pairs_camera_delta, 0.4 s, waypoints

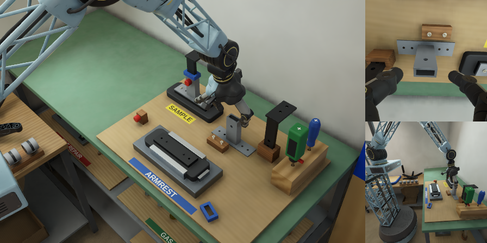R 155 -25 1307, 22 58 78, -68 -48 55, 78, tips 0 -52 176, 30 123 159, 0 49 178, -30 123 159. Camera 1872, -6 -71 -70

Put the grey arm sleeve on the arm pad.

position x=+9 y=+23 z=+31 rotation rx=+0.0 ry=-0.4 rz=-0.3 grip=-31 thumb thumb_x=+0 thumb_y=+17 thumb_z=+0 index index_x=+0 index_y=+2 index_z=-2 middle middle_x=+0 middle_y=-17 middle_z=+0 ring ring_x=+0 ring_y=+2 ring_z=-2
